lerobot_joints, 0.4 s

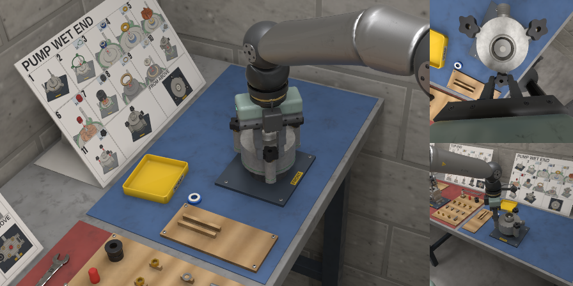R joints 24 14 1 101 0 65 30, 472 -187 976, 0 0 -100, -80 -60 0, 28. Torso joints 407. Camera 71 607 1714, 43 -65 -62, -87 -49 -8
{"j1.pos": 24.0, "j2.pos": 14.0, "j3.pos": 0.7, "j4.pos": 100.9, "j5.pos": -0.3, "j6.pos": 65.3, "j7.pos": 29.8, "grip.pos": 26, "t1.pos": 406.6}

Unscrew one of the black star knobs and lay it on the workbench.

{"j1.pos": 31.1, "j2.pos": 14.2, "j3.pos": 9.0, "j4.pos": 100.8, "j5.pos": -2.5, "j6.pos": 65.2, "j7.pos": -17.4, "grip.pos": 17, "t1.pos": 406.7}
